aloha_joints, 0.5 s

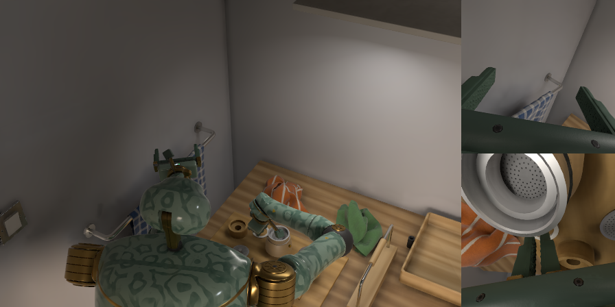R joints 78 34 -88 93 -151 78 -16, 586 -146 62, 42 7 -90, -79 51 -33, 8. L joints 51 -9 -37 128 90 124 -21, 522 112 431, 95 29 -7, 29 -96 2, 110. Torso joints 298. Base. Camera -824 -339 1546, 76 16 -63, 17 -98 -4
[0.885, -0.160, -0.653, 2.236, 1.575, 2.160, -0.359, 1.00, 1.364, 0.597, -1.536, 1.630, -2.639, 1.363, -0.274, 0.07, 0.298, 0.000, 0.000, 0.000]

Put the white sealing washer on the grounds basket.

[0.885, -0.159, -0.653, 2.235, 1.577, 2.159, -0.357, 1.00, 1.391, 0.531, -1.540, 1.489, -2.503, 1.405, -0.399, 0.08, 0.299, 0.000, 0.000, 0.001]
